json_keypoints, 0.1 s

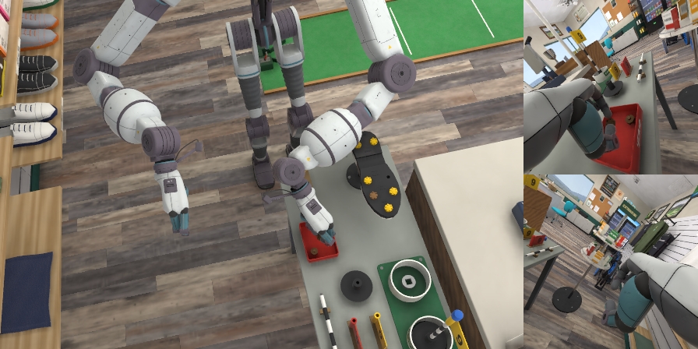R 664 -415 991, 36 -7 -93, 93 -7 37, 13, tips 24 35 134, 26 82 136, 9 54 93. L 735 -31 805, 22 11 -97, -86 -44 -24, 7, tips 24 -37 133, 27 -74 136, 9 -55 82. Base. Camera 1260 -233 2255, -48 5 -88, 25 97 -8
{"right": {"points": [620.1, -406.4, 1102.9, 648.6, -413.5, 985.4, 679.1, -415.8, 997.5], "thumb": [24.5, 34.5, 133.6], "index": [25.6, 81.8, 135.7], "middle": [8.7, 54.1, 92.7]}, "left": {"points": [709.2, -43.7, 921.0, 723.6, -36.6, 801.3, 747.2, -24.5, 808.0], "thumb": [24.1, -36.7, 133.4], "index": [26.8, -74.2, 136.4], "middle": [9.0, -54.6, 82.0]}, "base": [0.0, 0.0, 0.000]}

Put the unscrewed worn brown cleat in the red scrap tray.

{"right": {"points": [620.1, -406.2, 1103.4, 648.4, -413.3, 985.9, 679.3, -415.6, 998.2], "thumb": [24.4, 34.6, 133.7], "index": [25.5, 80.9, 135.6], "middle": [8.7, 54.1, 92.5]}, "left": {"points": [708.0, -43.9, 900.2, 725.8, -35.3, 781.5, 743.1, -26.4, 786.4], "thumb": [24.2, -40.8, 132.1], "index": [27.5, -69.9, 134.4], "middle": [9.0, -55.1, 81.5]}}
